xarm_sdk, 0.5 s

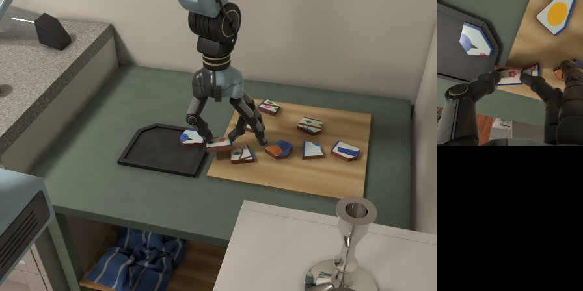R 645 -215 847, -7 -4 -100, 34 -94 1, 34, tips 0 -29 176, 30 97 175, 0 29 177, -30 98 175. Camera -246 -537 1587, 73 27 -63, 32 -95 -3
arm.set_servo_cartesian([645.2, -214.9, 847.4, 179.5, 4.6, 19.6])
arm.set_gripper_position(192)
arm.move_thumb(0.0, -29.0, 175.9)
arm.move_index(30.3, 97.3, 175.5)
arm.move_middle(0.0, 28.6, 177.3)
arm.move_ring(-30.3, 97.7, 175.3)

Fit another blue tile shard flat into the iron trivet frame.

arm.set_servo_cartesian([599.6, -140.6, 838.6, 179.6, 5.0, -3.8])
arm.set_gripper_position(111)
arm.move_thumb(0.0, -22.9, 174.0)
arm.move_index(30.3, 95.3, 176.4)
arm.move_middle(0.0, 18.6, 174.6)
arm.move_ring(-30.3, 95.7, 176.3)
